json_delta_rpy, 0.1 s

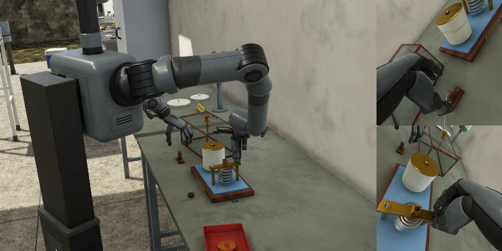R 536 -138 130, 1 1 -100, 73 68 1, 17, tips 15 28 123, 25 61 124, 6 62 124, -14 43 56. L 548 224 92, 0 0 -100, -62 78 0, 64, tips 17 -6 124, 27 -87 125, 6 -87 124, -16 -87 121. Base. Camera -629 -1216 837, 61 71 -34, 74 -67 -6

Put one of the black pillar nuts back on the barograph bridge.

{"right": {"position": {"x": 1.4, "y": -0.4, "z": 0.5}, "rotation": {"roll": 0.2, "pitch": -0.1, "yaw": -5.7}, "grip": 0.02}}
